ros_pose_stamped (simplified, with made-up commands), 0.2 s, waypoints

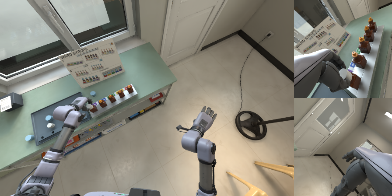R 390 -304 244, 37 -38 -85, 75 -42 52, 96, tips 15 -12 123, 26 105 124, 5 106 125, -16 106 122, -40 102 103. L 412 450 131, 0 0 -100, -100 -1 0, 32, tips 15 -23 124, 23 -70 125, 5 -70 125, -11 -40 66, -27 -38 59. Base. Camera 216 6 916, 36 4 -93, 10 -99 0
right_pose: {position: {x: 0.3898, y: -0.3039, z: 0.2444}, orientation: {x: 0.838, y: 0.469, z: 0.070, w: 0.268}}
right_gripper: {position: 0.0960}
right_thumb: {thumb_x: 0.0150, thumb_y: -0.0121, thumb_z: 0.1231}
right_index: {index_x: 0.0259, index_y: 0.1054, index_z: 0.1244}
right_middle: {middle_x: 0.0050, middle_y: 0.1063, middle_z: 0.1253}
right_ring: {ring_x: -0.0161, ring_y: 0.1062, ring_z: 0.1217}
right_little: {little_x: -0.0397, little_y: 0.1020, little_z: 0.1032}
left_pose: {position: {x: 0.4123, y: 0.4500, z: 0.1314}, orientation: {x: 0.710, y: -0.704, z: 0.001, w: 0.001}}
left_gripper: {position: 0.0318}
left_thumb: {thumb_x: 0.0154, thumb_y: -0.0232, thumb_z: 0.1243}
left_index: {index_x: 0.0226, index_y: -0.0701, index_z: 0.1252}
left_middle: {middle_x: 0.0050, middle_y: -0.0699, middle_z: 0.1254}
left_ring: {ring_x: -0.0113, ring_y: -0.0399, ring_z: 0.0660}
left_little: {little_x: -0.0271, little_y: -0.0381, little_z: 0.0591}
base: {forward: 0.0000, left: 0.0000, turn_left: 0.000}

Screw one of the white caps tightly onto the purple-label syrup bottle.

right_pose: {position: {x: 0.3897, y: -0.3038, z: 0.2439}, orientation: {x: 0.840, y: 0.470, z: 0.067, w: 0.263}}
right_thumb: {thumb_x: 0.0150, thumb_y: -0.0120, thumb_z: 0.1231}
left_pose: {position: {x: 0.4126, y: 0.4507, z: 0.1311}, orientation: {x: 0.588, y: -0.809, z: 0.000, w: 0.001}}
left_gripper: {position: 0.0132}
left_thumb: {thumb_x: 0.0157, thumb_y: -0.0333, thumb_z: 0.1227}
left_index: {index_x: 0.0224, index_y: -0.0649, index_z: 0.1253}
left_middle: {middle_x: 0.0050, middle_y: -0.0628, middle_z: 0.1244}
left_ring: {ring_x: -0.0113, ring_y: -0.0399, ring_z: 0.0650}
left_little: {little_x: -0.0275, little_y: -0.0381, little_z: 0.0586}
base: {forward: -0.0002, left: -0.0003, turn_left: 0.000}
